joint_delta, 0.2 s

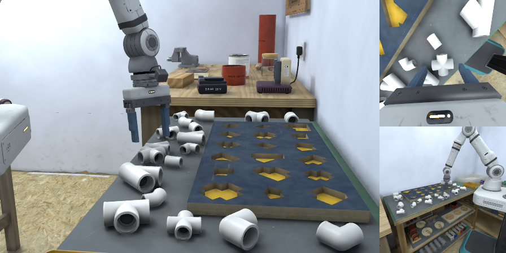R joints -20 33 126 -21 22 102, 467 118 84, 6 -12 -99, -88 -47 0, 80. Torso joints 550. Base. Camera 404 -880 349, 16 96 -24, 99 -16 -1

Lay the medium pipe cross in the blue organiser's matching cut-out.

R499499501497499503500
